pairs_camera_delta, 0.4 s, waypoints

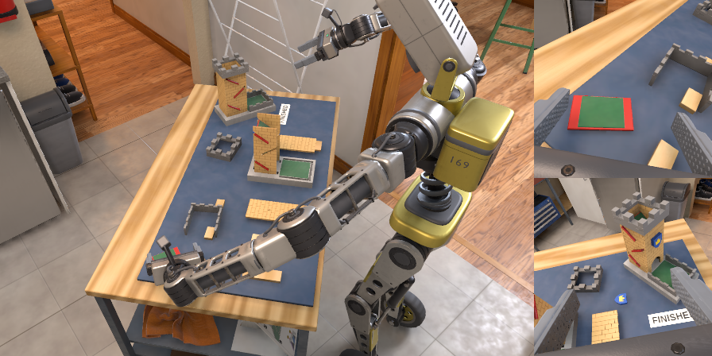R 106 -386 1420, -84 28 46, 16 -68 71, 95. L -240 192 1147, -29 -20 94, 95 -19 25, 106. Base. Camera 1001, 0 -72 -69

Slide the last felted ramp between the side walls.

L: position x=-13 y=+18 z=-6 rotation rx=+2.3 ry=-5.7 rz=-6.8 | base forward=+0 left=+0 turn_left=+0.0
